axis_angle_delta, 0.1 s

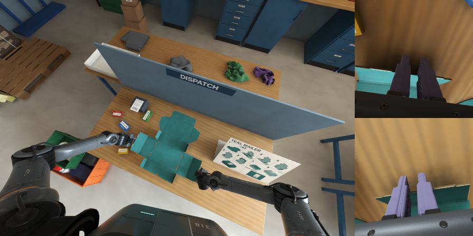R 182 -168 856, 16 -8 -98, -92 36 -18, 16. L 332 392 857, 19 -1 -98, 97 -14 19, 16. Base. Head 10 69. Camera 215 10 1814, 36 6 -93, 18 -98 0

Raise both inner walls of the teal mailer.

right position: 1.1 3.1 1.6; rotation: 0.50 0.86 0.10 7.3; gripper: 1.6
left position: -0.7 -3.3 1.4; rotation: 0.03 0.99 -0.16 7.5; gripper: 1.6
